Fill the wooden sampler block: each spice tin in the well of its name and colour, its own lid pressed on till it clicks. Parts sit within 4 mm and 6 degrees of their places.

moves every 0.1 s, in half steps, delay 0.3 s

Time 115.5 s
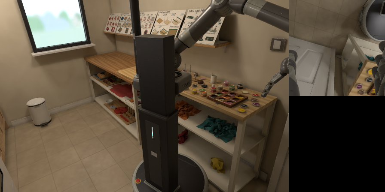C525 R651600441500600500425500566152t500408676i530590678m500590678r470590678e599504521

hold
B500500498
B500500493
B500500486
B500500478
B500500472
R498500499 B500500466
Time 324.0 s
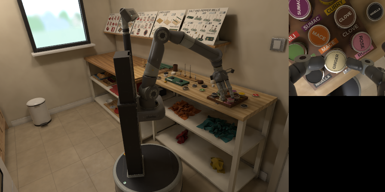C525 R630653567526596492493493400037t500466658i530595676m500527661r470595676e523544572

Ri500502499r500502499
R502502499t500506498i500506497m500490496r500505498
R501506498t500514494i500509496m500477488r500508496
R503510495t500516493m500474486
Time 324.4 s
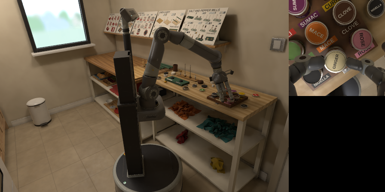C525 R630654567525596492493493400037t500466658i530595676m500527661r470596676e523544572

R501512496t500518492i500505497m500473485r500505497
R500510500
R501510502t500519491m500472484
R500512500m500471484
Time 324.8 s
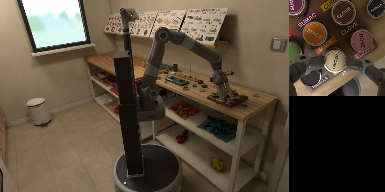C525 R630656566525596492493493400037t500466659i530604672m500527661r470603672e524544573

R499518498
R500524500t500520490i500499501m500470483r500499501
R502532499500502500500
R504538499i500498501m500468482
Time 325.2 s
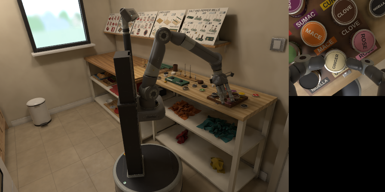C525 R630658566525596492493493400037t500466659i530605671m500527661r470605671e525544573

R503538497
R501536498t500521493i500498501m500466483r500498501
R501526498
R499516498t500522493m500465482r500498501
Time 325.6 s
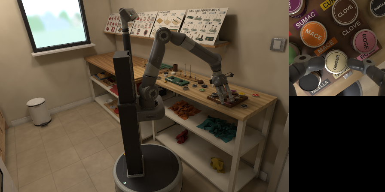C525 R630659566527596492493494400038t500467656i530603672m500529659r470604672e526544574

R499508498
R498502499t500522491i500498501m500464480r500498501
Rt500523490m500463478
R499504498
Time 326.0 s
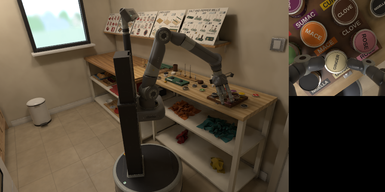C525 R630658566526596492493494400038t500467657i530602673m500528660r470602673e526545573

Rt500524489i500498501m500462476r500498501
R500504500
Rt500519492m500469483
Rt500507498i500501500m500488496r500501500
Rt500499500m500501500
Rt500497500m500502500
Rt500496500m500504500
Rt500495500m500505500
Rt500493506i500511493m500511504r500511493
